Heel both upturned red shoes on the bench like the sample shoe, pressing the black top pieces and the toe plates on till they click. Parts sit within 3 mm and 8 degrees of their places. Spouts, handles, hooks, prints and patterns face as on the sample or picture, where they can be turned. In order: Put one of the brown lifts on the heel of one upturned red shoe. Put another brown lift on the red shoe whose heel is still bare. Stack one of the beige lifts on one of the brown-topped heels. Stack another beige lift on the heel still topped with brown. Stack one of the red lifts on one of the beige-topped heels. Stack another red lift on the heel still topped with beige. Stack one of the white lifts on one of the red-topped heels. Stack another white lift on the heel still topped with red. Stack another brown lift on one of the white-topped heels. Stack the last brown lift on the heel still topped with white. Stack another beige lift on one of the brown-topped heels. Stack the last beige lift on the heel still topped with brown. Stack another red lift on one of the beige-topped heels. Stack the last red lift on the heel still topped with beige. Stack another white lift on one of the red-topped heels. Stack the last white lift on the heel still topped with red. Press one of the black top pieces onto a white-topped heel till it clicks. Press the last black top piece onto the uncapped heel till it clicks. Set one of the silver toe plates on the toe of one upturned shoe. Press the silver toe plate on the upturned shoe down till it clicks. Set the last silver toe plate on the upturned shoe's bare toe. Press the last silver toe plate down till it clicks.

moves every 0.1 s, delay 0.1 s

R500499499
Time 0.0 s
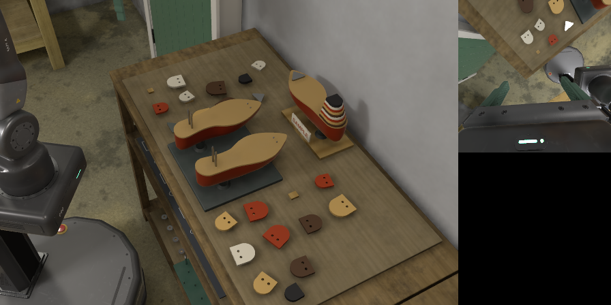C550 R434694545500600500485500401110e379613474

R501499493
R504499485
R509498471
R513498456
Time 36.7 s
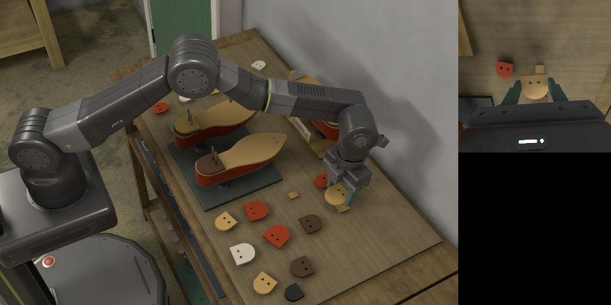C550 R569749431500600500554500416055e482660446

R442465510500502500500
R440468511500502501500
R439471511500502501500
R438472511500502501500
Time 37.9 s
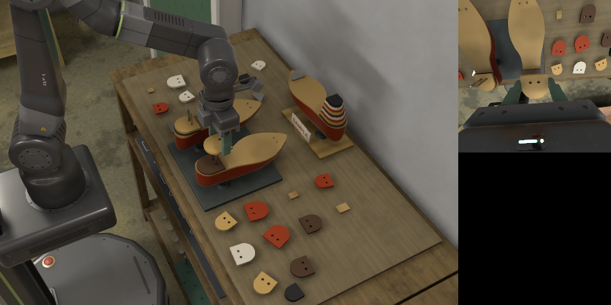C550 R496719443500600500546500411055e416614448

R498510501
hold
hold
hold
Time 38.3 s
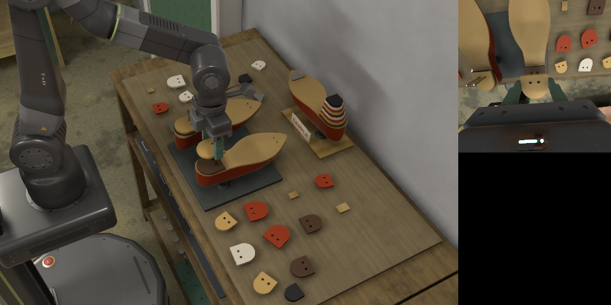C550 R493724443500600500546500411055e416614448

R499500500
R499501500
R500503500
R500505500
R499505500
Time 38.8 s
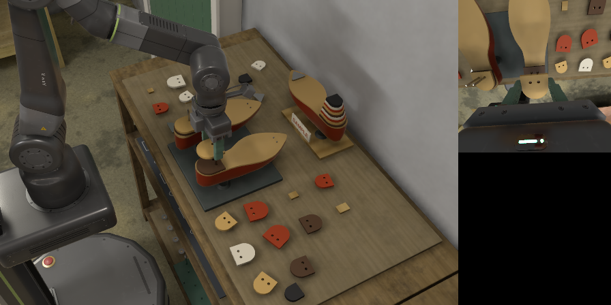C550 R493724443500600500546500411055e417614448

R499504500
hold
hold
R499500500
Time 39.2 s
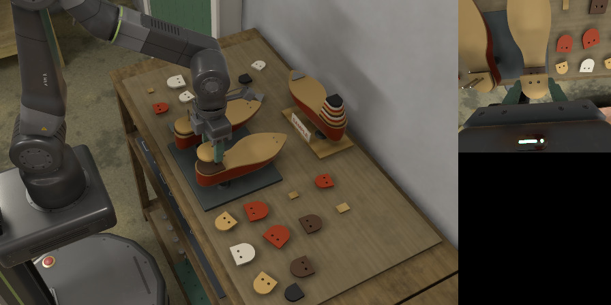C550 R493726443500600500546500411055e418614449

hold
R499503500
R499511500
R500518500
R500521500
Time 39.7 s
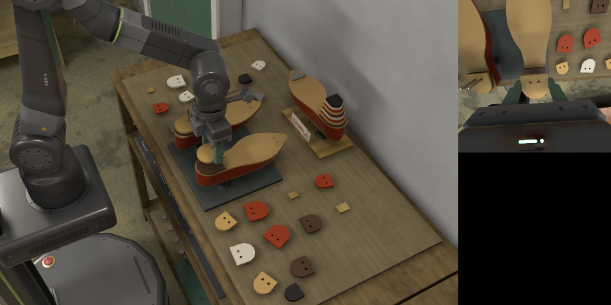C550 R493728443500600500546500411055e419615449

R499519500
R499513500
R499507500500500500511
hold
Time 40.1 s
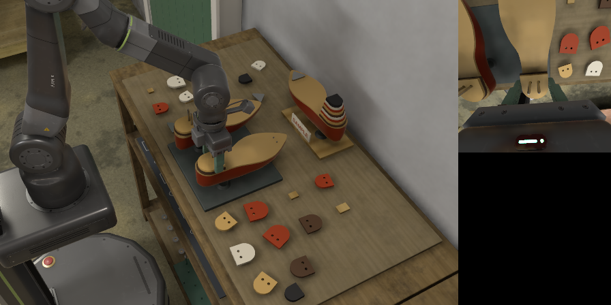C550 R493736443500600500546500411055e424616449

hold
hold
hold
hold
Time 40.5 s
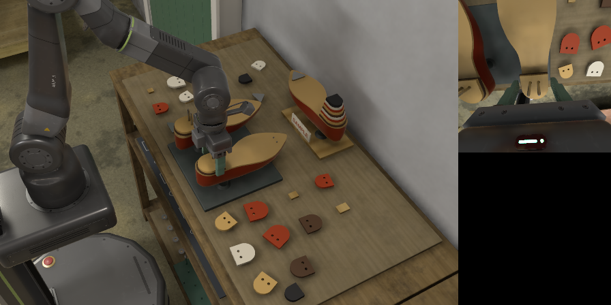C550 R493737443500600500546500411066e425616450

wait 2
R499496501
R499486500
R500473499
R502459497500499500500
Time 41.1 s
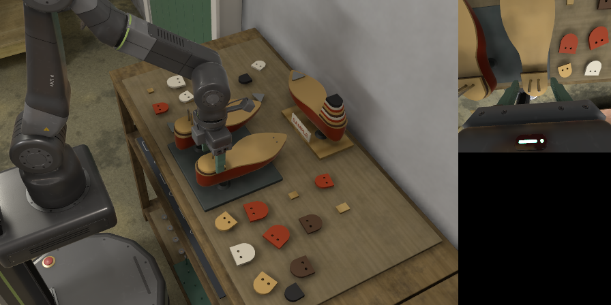C550 R493733443500600500546500411066e423616449

R508456492500498500500
R517468484500496500500
R526485476500493500500
R534501468500491500500
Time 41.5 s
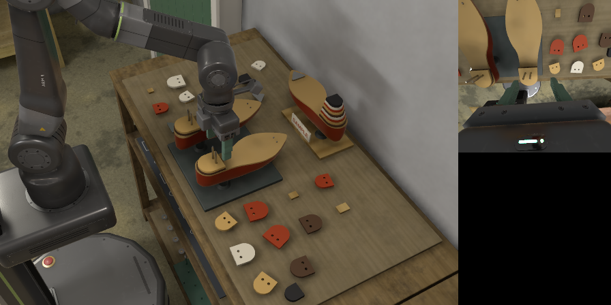C550 R499718438500600500550500413066e417614447

R537513464499490500500
R537521464499490500500
R535527466500490499500
R534531468500491499500
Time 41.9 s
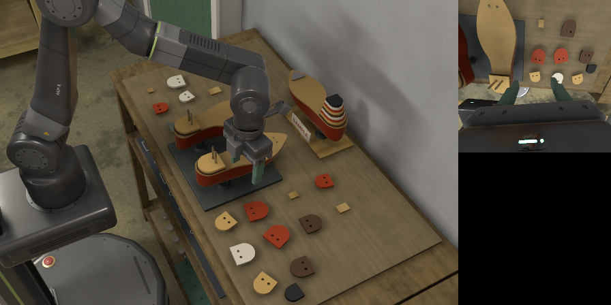C550 R515724423499600500562501422066e434620444

R531535470499491499500
R528539472499492500500
R524542477500493500500
R517546484500495499500
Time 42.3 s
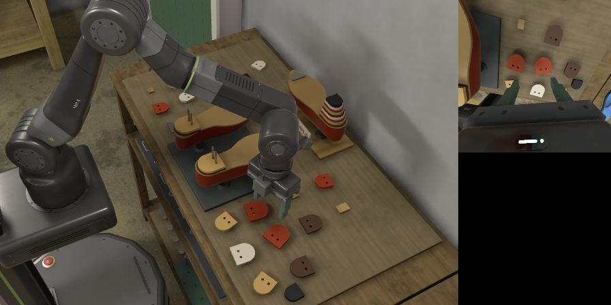C550 R528740410499600500571501430066e452630437

R510543491
R503532496
R500519499
R499508500
